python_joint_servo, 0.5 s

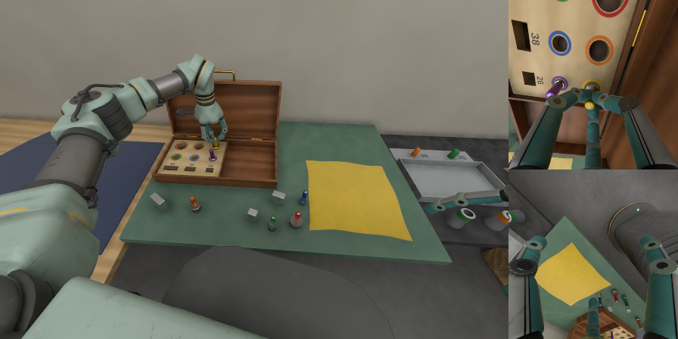R joints 115 72 -94 130 -114 124 77, 335 -333 1058, 0 1 -100, -50 87 1, 142, tips 0 -82 147, 71 41 147, -71 41 147. L joints 86 37 -86 64 -129 109 43, 617 310 921, 0 0 -100, 64 77 0, 6, tips 0 6 145, 10 -5 146, -13 -7 146. Torso joints 355. Base. Head 15 48. Camera 102 19 1388, 64 17 -75, 25 -97 0
right.servo_j([2.006, 1.256, -1.635, 2.277, -1.995, 2.165, 1.340])
right.gripper.move(0.142)
right.move_thumb(0.000, -0.082, 0.147)
right.move_index(0.071, 0.041, 0.147)
right.move_middle(-0.071, 0.041, 0.147)
left.servo_j([1.505, 0.641, -1.502, 1.116, -2.245, 1.903, 0.744])
left.gripper.move(0.006)
left.move_thumb(0.000, 0.006, 0.145)
left.move_index(0.010, -0.005, 0.146)
left.move_middle(-0.013, -0.007, 0.146)
torso.move(0.355)
base.move(0.000, 0.000, 0.000)
head.move(0.255, 0.839)

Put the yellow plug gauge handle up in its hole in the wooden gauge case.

left.servo_j([1.488, 0.638, -1.498, 1.113, -2.246, 1.886, 0.752])
left.gripper.move(0.013)
left.move_thumb(0.000, -0.004, 0.139)
left.move_index(-0.020, 0.003, 0.126)
left.move_middle(0.016, 0.004, 0.127)
base.move(0.000, 0.000, -0.001)
head.move(0.252, 0.839)
